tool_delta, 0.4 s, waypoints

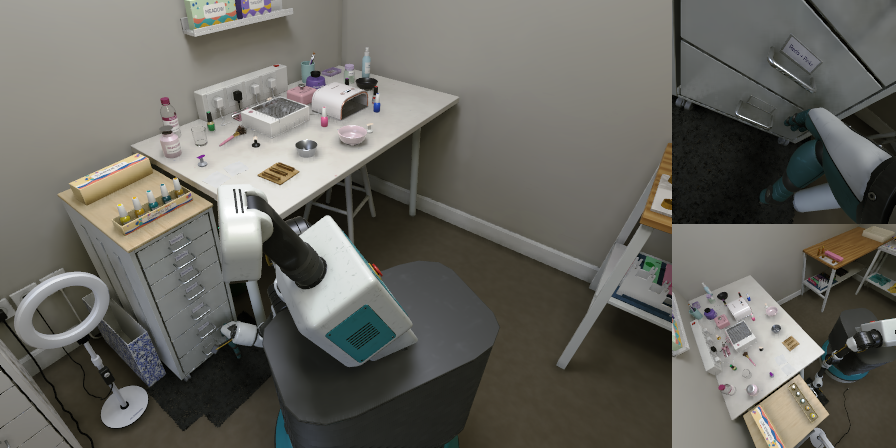R -396 1350 948, -7 99 8, -62 -10 78, 96, tips 15 -16 121, 21 105 124, 3 105 125, -13 111 120, -28 108 100. Base. Camera 1456, 1 62 78, 100 -1 0

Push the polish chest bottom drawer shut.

R500479476501500498500t500500500i501518490m506530487r500500499 B500499500
